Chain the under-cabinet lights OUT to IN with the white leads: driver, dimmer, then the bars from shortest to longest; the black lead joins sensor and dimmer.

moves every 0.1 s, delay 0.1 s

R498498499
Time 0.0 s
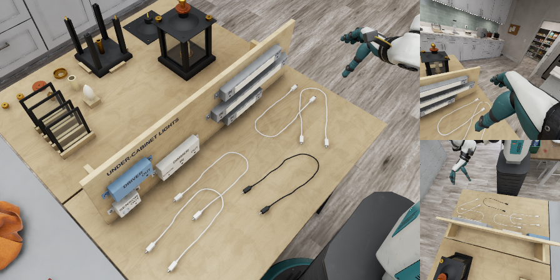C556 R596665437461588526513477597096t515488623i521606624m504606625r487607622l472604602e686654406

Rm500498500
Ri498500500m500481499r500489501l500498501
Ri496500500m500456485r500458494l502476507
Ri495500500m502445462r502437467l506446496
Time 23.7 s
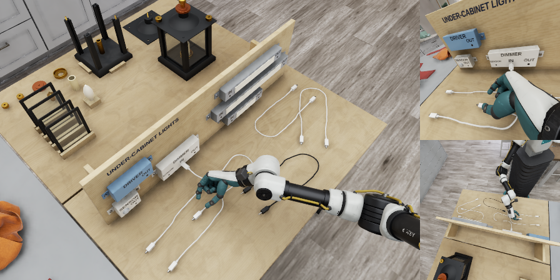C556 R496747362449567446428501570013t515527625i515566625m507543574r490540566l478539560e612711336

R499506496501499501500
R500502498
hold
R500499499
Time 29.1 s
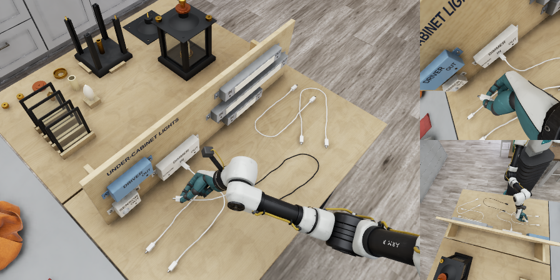C556 R480731358425551458498561579001t517536624i516559625m507545562r490543556l478542551e586714322

R483486500485529498500t501510497i501490497
R481487501486529499500
R481489503488527500500
R481491505490524500500
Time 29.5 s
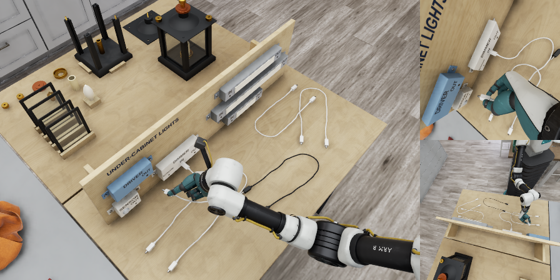C556 R472725360413546483529576558001t516536624i516559626m507545562r490543556l478542551e572711315

R482494508493519500500
R484497509496512500500
R489498508498506500500
R493498505
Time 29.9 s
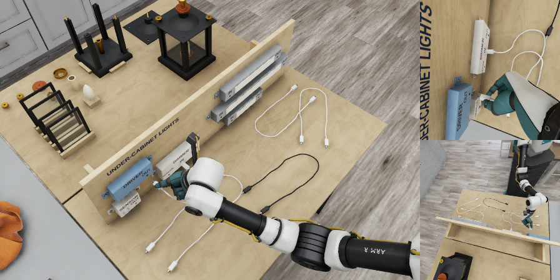C556 R464724365411546499541581543001t516536624i516559626m507545562r490543556l478542551e563705314

R497499503
R499498501
R500498499
hold
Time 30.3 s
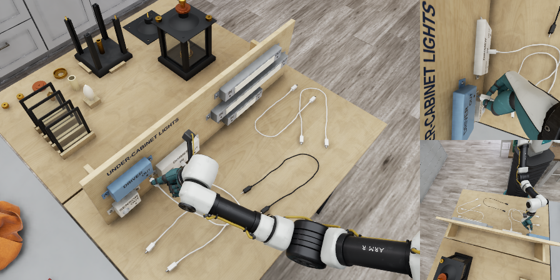C556 R463724366411546500541581542001t516536624i516559626m507545562r490543556l478542551e561703314

hold
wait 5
R502497499t501509497i502489496
hold
hold
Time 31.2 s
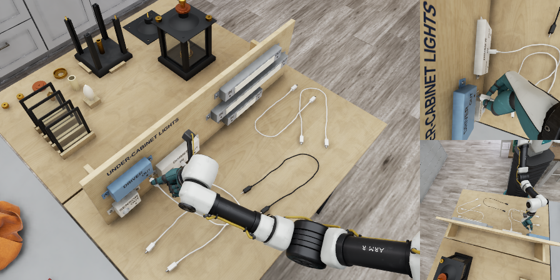C556 R463724366411545500541581542002t516535624i516558625m507545562r490543556l478542551e562703314

hold
R500498500501499501500
R498497501502499502500
R497497503501499502500
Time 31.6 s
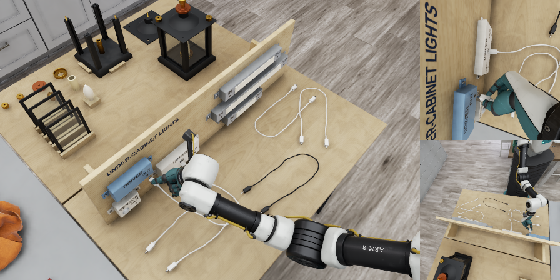C556 R462724367410544500540581544002t516535624i516558625m507545562r490543556l478542551e562704315

R496497503
R495497503
R495497502
R496496501t502511497i502489496
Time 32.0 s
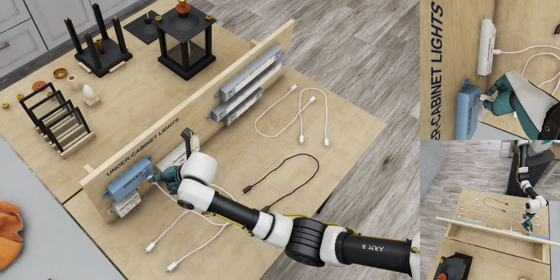C556 R461724368410544499539581544001t515535624i516558625m507545562r490543556l478542551e560702315

Rt502513496i502486495
Rt503516495i503484494
Rt503518494i503482493
Rt504520493i504480492
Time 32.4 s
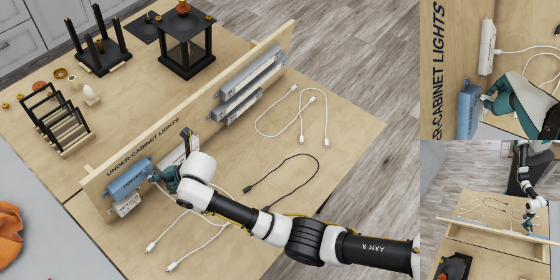C556 R461724368410544499539581544001t515536624i516558625m507545562r490543556l478542551e560701315

Rt504521492i504478491
R498497501t504525490i504474488m500500501
R495496502501500501500t504527488i503470485
R493496503t505528487i504470484
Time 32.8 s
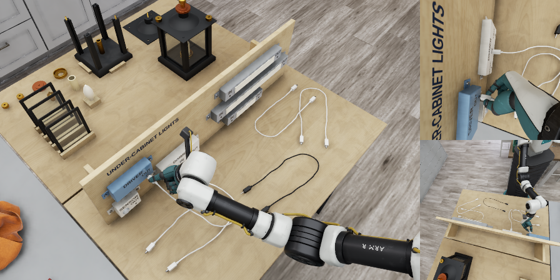C556 R460724368410544499539581544000t514537624i517559625m507545563r490543556l478542551e560701316

R491495504t507528487
R491495504i506470485
R491495504
Rt506528487i506470486
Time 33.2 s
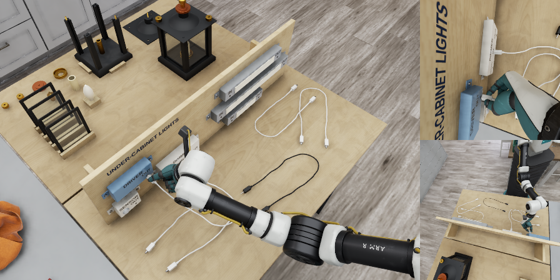C556 R460724369410544499540581544000t513538624i516559625m507545563r490543556l478542551e558700316

hold
hold
hold
hold
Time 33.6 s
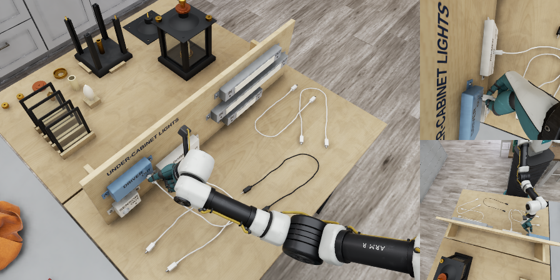C556 R459723369410544499540581544000t511539623i515560626m507545563r490543556l478542551e558699316

R494495501
R494495499
R494495499
R493494500
R492493500
R491493501
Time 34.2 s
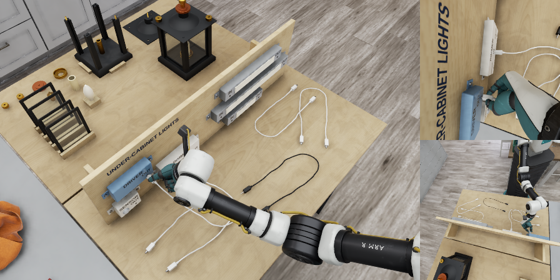C556 R459723369411545499540581543000t511539623i515560626m507545563r490543556l478542551e558699316

hold
R491494501
hold
hold
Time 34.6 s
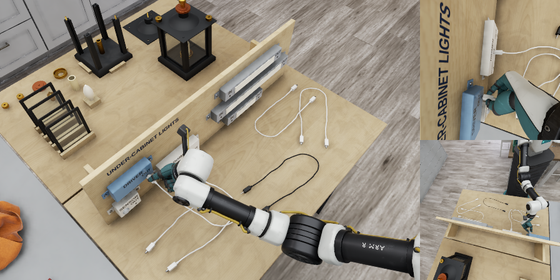C556 R459723369411545499540581543000t510540623i515561626m507545563r490543556l478542551e557699316

R492493500
R493493499
R493493499
R492493499
R491492499
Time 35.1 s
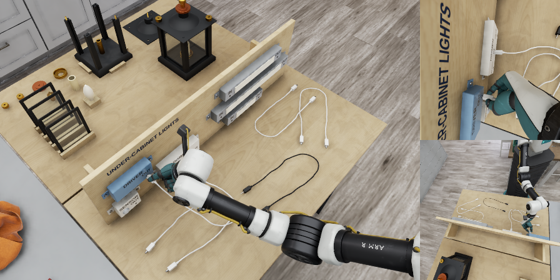C556 R459723369411545499540581543000t511540623i515561626m507545563r490543556l478542551e558699316

R490492500
hold
R490493501
hold
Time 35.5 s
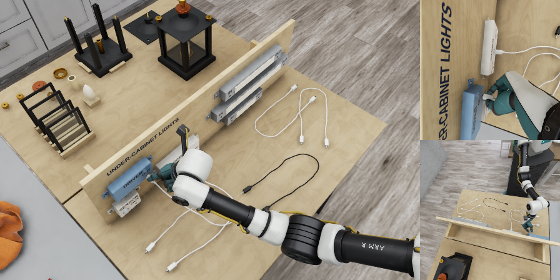C556 R459722369411545499541581543000t511540623i515561626m507545563r490543556l478542551e557698316

hold
R497496499
R502499498t506520492i505475490
R502499498t501507498i501491498
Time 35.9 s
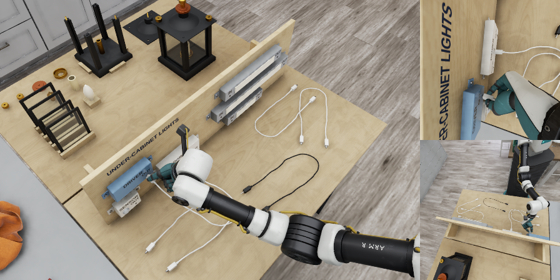C556 R459722369410544500540581544000t513539623i515561626m507545563r490543556l478542551e558700316

R501498498t499499500i500501500
Rt499498500i500504500
Rt500496499i500505499
Rt502490500i500506499m500498503r500498503l501498503
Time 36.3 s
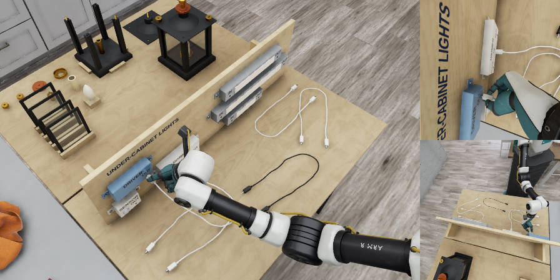C556 R459723369410544499539581544003t511537623i515564626m507545563r490543556l478542551e559701316

Rt503491501i500504499m500499504r500499503l500499503
Ri499500500m499500506r500498506l500499504
Ri500498500m499500506r500499504l500499502
R501498499m500501504l501498504
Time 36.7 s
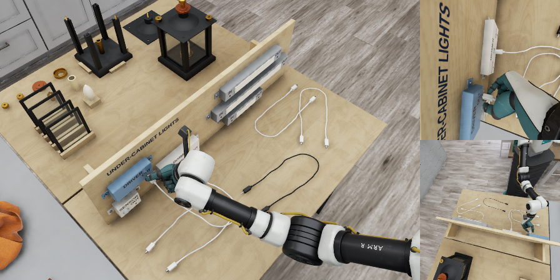C556 R459723369410543499539581544013t514528624i515568626m506544569r490541562l478540555e559701316

Rt501500500m500500502r500500502l501499504
Rt501500500m500500502r500500502
Rr500500502
Rm500500502r500500502l500500501
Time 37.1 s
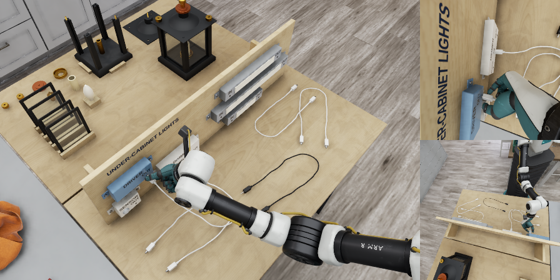C556 R459723369410543499539581544013t515528624i515567625m506544572r490541564l479539559e559701316

R502501498503501499500m500500502
R503503496505502498500t500504500i500495500
R502503496504501499500r500499501
Rt500504500i500495500
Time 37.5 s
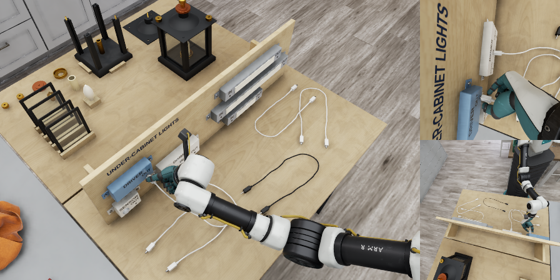C556 R460724368411545503541578547008t515530624i515564626m506544574r490541566l479539560e559702314

Rt500503500i500494500
Rt500503500i501495500
Rt500503500i501494500
Rt500501500i500499499
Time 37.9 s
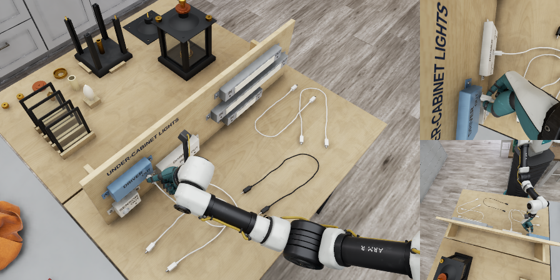C556 R460724369411545503540578547003t515533624i516559626m506544574r490540566l479539560e559702314

Rt500507498i501491497m500500499r500500499l500500499
Rt502516494i503483493m500500497r500500497l501500497
Rt502522491i504477490
Rt502521492m500500497r500500497
Rm500500497r500500497l501500498
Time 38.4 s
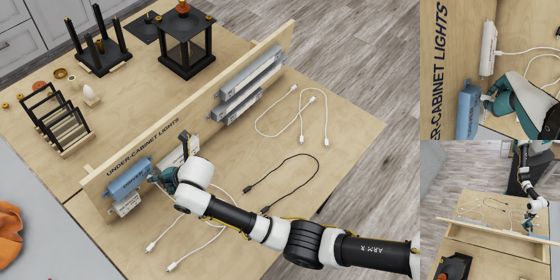C556 R460725368411545503541578547000t515536623i518557626m506544571r490540563l479539557e559702314

Rm500500497r500500497l500500498
Rm500500497r500500497l500500498
Rm500500497r500500497l500500498
Rt503523490i502474487m500500497l500501498
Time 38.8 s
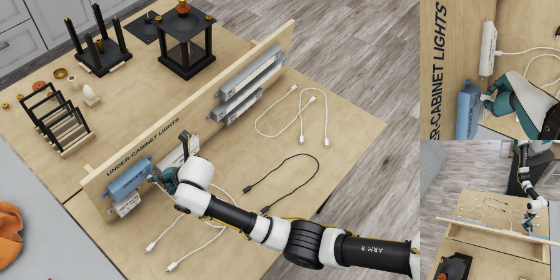C556 R460725368411545503541578547000t515536624i519557626m506544567r490540560l479539554e559702314

R498495499t504526488i503471485m500500497r500501498l500501498
R495493499t504527488i504470485m500500497l500501498
R493493500m500501498r500501499
R492494502r499501499l500501499
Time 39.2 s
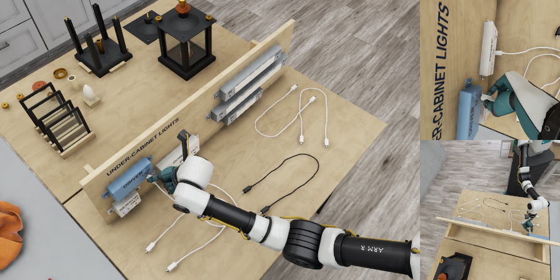C556 R459724368411546503541578547000t515536623i516558626m507545563r491541558l479541552e558701313

R491494503
R490494504
Rt504526488r500501499
hold
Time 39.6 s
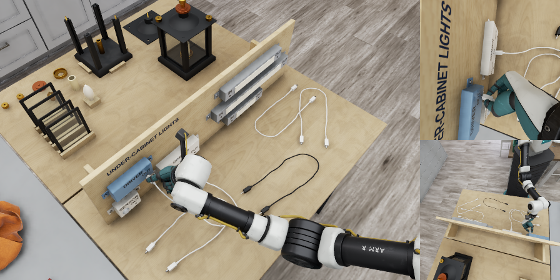C556 R459724369411546503542578547000t513537623i516559626m507545563r490541557l478541551e557699314

hold
R492494503
hold
R494495503
R496495503
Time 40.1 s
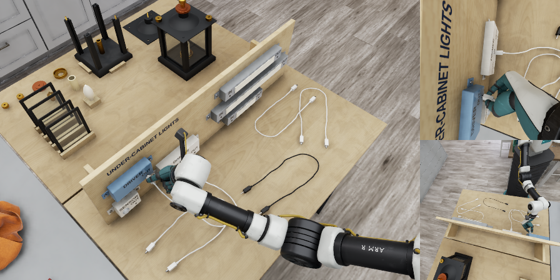C556 R458724369411546503542578547000t511538622i515559626m507545563r490542556l478541551e557699314

R497495504
hold
R494494503
R493494503
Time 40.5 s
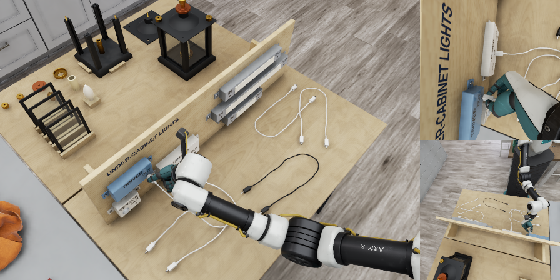C556 R459724370411546502541578547000t511538622i516559626m507545563r490542556l478541551e557699314

R493494503
R493494503
R493494503
hold
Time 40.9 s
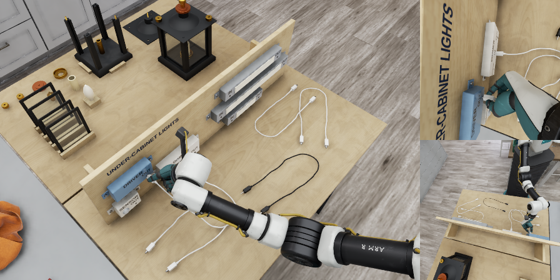C556 R459724370411546502542578547000t510539622i515559626m507545563r490542556l478541551e557699315

hold
R494494501
R495493500
R494493500
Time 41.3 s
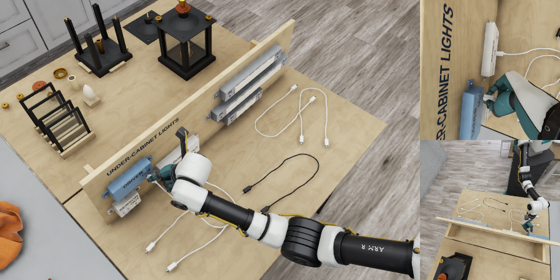C556 R459723370411546503542578547000t510539622i515560626m507545563r490542556l478541551e557699314

R493493500
R492492500
R491492501
hold
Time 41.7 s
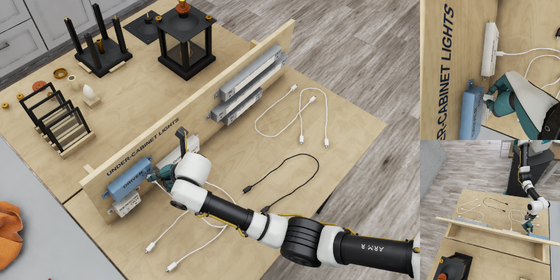C556 R459723370411546503542578547000t510539622i515560626m507545563r490542556l478541551e557699314

R491492501
hold
hold
hold
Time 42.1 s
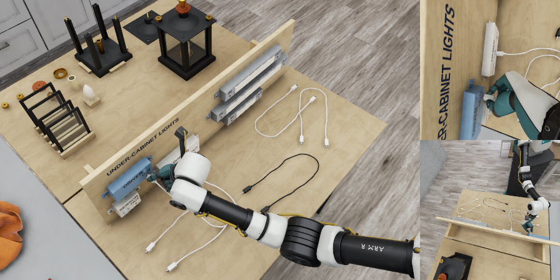C556 R458723370411546503542578547000t510539622i515560626m507545563r490542556l478541551e556699314

R497495500
R502497499t506518493i505474489r500501499
R502498498t502506498i502491497r500501500
Rt499500500i500501500r500499500
Rt499498500i499503500r500499500
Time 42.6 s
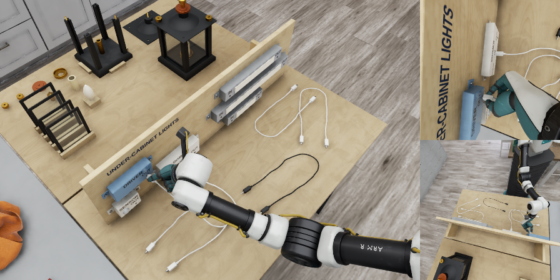C556 R459723370411545503541578547000t510538622i515561626m507545563r490543556l478541551e558700314

Rt499495500i499504500
Rt503490501i500506499m500498503r500500503l500499501
Rt504492502m500499503r500499504l500498505
R501499499t504495502i500502499m500499507r500499508l500499504
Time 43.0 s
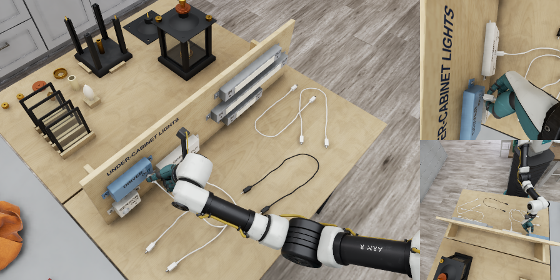C556 R459723369411545503540578547009t511531623i515567626m507544565r490541558l478541552e558701314

Rt503498501i500499500m500500504
Ri500498500l501500502
Rm500500502r500500502
Rl500500502
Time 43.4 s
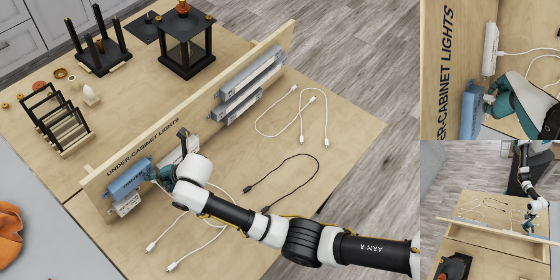C556 R459723370411545503540578547012t515528624i515567626m507543571r490540565l479540557e558701314

Rt500499500m500500502r500500501l500500502
Rm500500502
R503499498501497497500m500500502
R505501497502494495500t500504500i500494500m500500503l500499501
R505500497502495496500
Rt500504500i500494499
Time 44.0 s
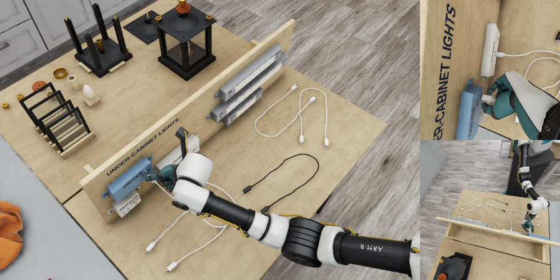C556 R460724369413549499541576551010t515529624i515564626m507543574r490540566l478539559e558701315

R501498498500499500500t500504500i501493499
Ri501495500
Rt500504500
Ri500497499
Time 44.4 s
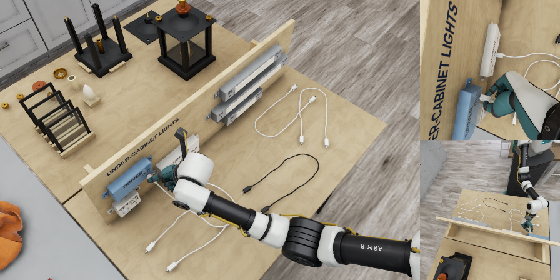C556 R460724369413549498541575552003t515533624i516559626m507543574r490540566l478539559e559701315

Rt502511496i502489495m500500498r500500498l501501498
Rt502519493i503481492m500500497r500500497
Rt503521492i504479491m500500497l501501497
Rt502521492m500500497r500500497
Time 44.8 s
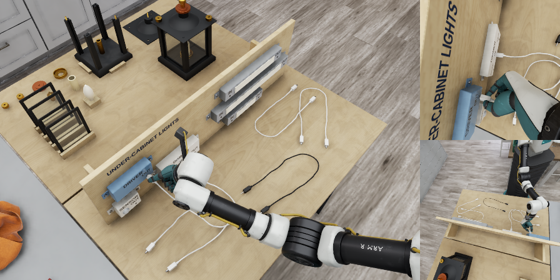C556 R460724369413549498541575551001t515535624i516557625m507543572r490540564l479540557e559701315

Rm500500497r500500497l500500498
Rm500500497r500500497l500500498
Rm500500497r500500497l500500498
hold
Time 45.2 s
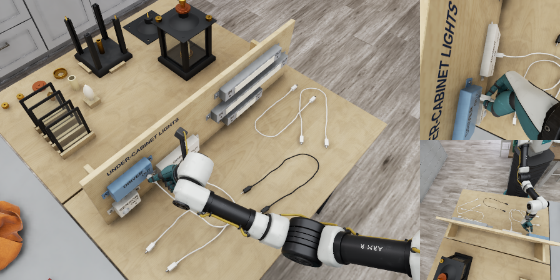C556 R460724369413549498541575551000t515535624i516557625m507544568r490540560l479540554e559701315

R500497499t503524490i505476489m500500497r500501497l500501498
R498496499t503527488i505473486m500500497l500501498
R495495499t504528488i506472486m500500497l500501498
R493495500m500501497r499501499
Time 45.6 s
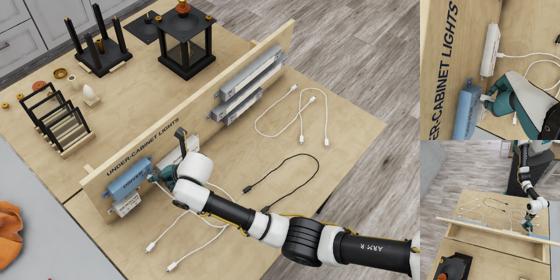C556 R460724369413549498541575551000t514536623i516557625m507544565r490541557l478541552e558700315

R492495502l500501499
R491494503
R490494504r500501499
R490495504
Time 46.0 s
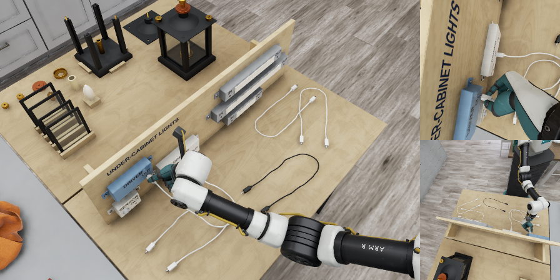C556 R459724369413550498542575551000t512537623i516558625m507545563r490542557l478542551e556698315

hold
hold
hold
R490493502t509530486i507467482r500501500
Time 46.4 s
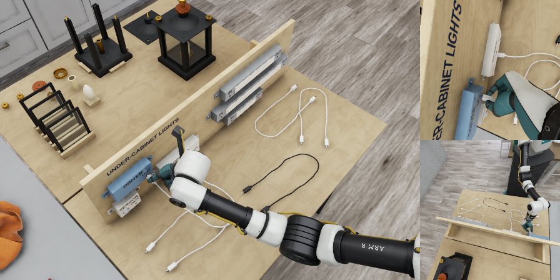C556 R459724369414550498542575551000t510537623i516558625m507545563r490542556l478542551e556698315

R489493503t509530485i507466481
Rt509530485
R490493503
hold
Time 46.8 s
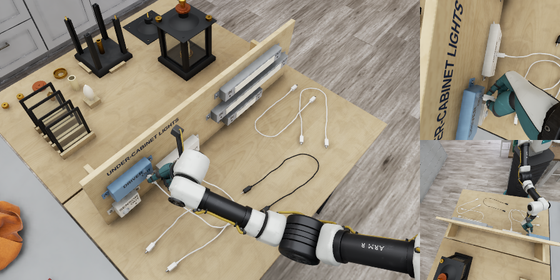C556 R459724370414551498543575551000t508539622i516559626m507545563r490543556l478542551e555697315

hold
hold
R492493501
R493492500
R492492500
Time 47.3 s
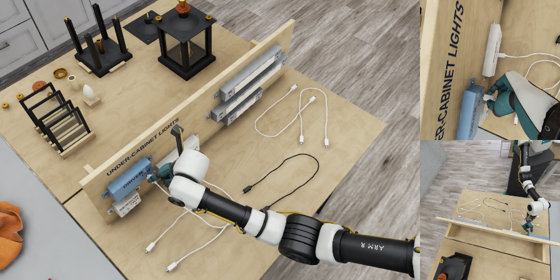C556 R459723370414551498543575551000t508539622i516560626m507545563r490543556l478542551e555697315

R491491500
R490491500
R489491501
R490492501
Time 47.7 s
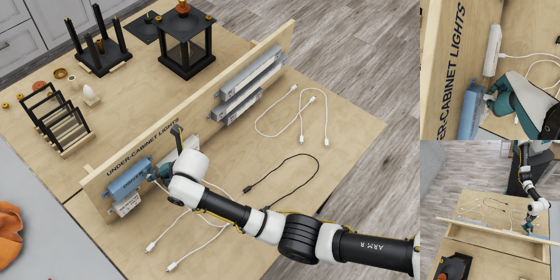C556 R458723370414551498543575551000t509540622i515561626m507545563r490543556l478542551e555696315

hold
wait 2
R491492499
hold
hold
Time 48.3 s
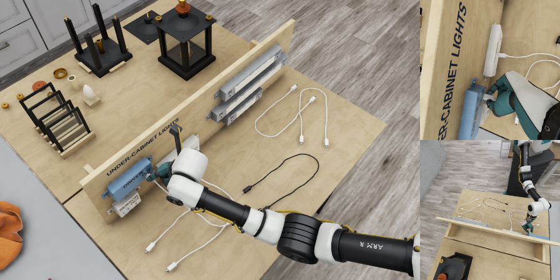C556 R458723370414551498543575551000t509540622i515561626m507545563r490543556l478542551e554696315

R492492499
R497495499
R502498498t507521491i505471487
R502498499t502508497i502490497
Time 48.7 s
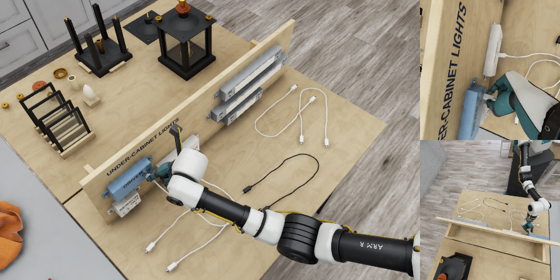C556 R458723370414550498542575551000t510539622i516561626m507545563r490543556l478542551e556698315

Rt498500500i499502500
Rt498498500i498504500
Rt500496500i499505500
Rt503490501i499505499m500499505r500498503l501498502
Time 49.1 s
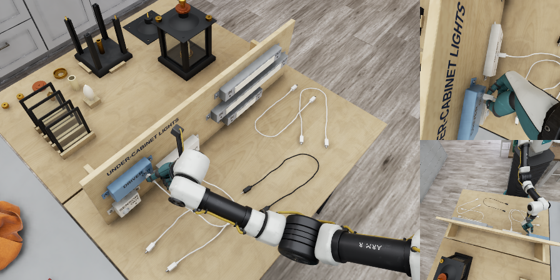C556 R458723370413549498541575551002t509538622i515565626m507545563r490543556l478542551e556698315

Rt505491501i500503499m500499504r500499503l500499503
Rt504494502i500500499m499499508r500498506l501498506
Rt503497501l500500504
Rm500501504l500500502
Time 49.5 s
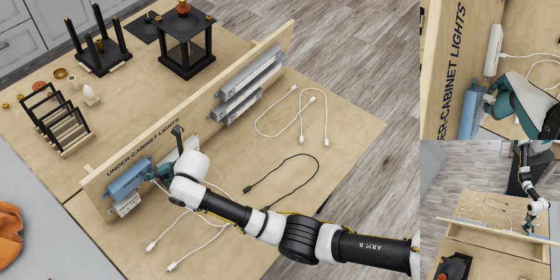C556 R458723370413549498541575551012t513528624i515568625m506543569r490541561l479540556e556698315

Ri500499500m500500502r500500502l500500502
R501498498m500500502r500500502
Rm500500502r500500502
R502497498m500500502r500500502l500500501
R510492499
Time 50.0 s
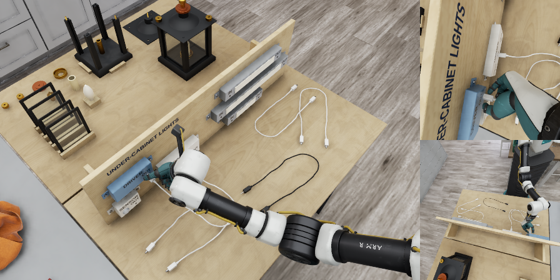C556 R458723370413549498541575551013t514528624i515567625m506543573r490541565l478540558e557698315

R520486498
R531480496503496501500l501499501
R538477493505492503500
R540480490509485504500
